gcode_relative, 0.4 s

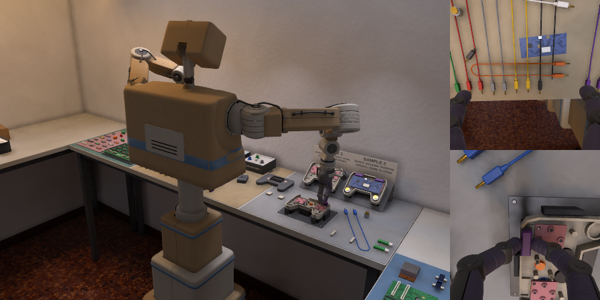R 371 -393 52, 0 0 -100, -100 3 -1, 9, tips 0 -11 146, 0 14 146. L 316 315 201, 0 0 -100, 0 -100 0, 126, tips 0 75 146, 0 -74 147. Base. Camera -980 -937 793, 74 58 -35, 61 -79 0

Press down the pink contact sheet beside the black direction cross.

T1 G91 G1 X0.0 Y0.0 Z0.0 A0.0 B0.0 C0.0 S11.2
T1 M100 (thumb) 0.0 -4.2 1.2
T1 M100 (index) 0.0 5.7 1.1
